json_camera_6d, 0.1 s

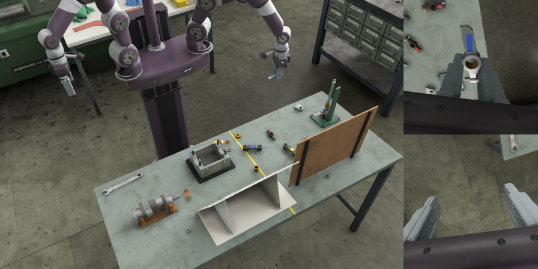R -561 -209 1424, 7 67 74, 33 68 -66, 94. L 385 -302 1686, 6 68 73, -6 -73 69, 25. Base. Camera 1364, -7 -68 -73
{"right": {"position": [-0.561, -0.209, 1.424], "rotation": [0.942, -0.289, 0.170, 0.327, 0.681, -0.656], "gripper": 0.094}, "left": {"position": [0.385, -0.302, 1.686], "rotation": [-0.996, 0.085, -0.001, -0.063, -0.725, 0.686], "gripper": 0.025}, "base": [0.000, 0.000, 0.000]}

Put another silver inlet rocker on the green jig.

{"right": {"position": [-0.561, -0.210, 1.424], "rotation": [0.942, -0.288, 0.171, 0.327, 0.681, -0.655], "gripper": 0.094}, "left": {"position": [0.412, -0.321, 1.687], "rotation": [-0.981, 0.179, -0.078, -0.184, -0.713, 0.677], "gripper": 0.000}, "base": [0.000, 0.000, 0.000]}
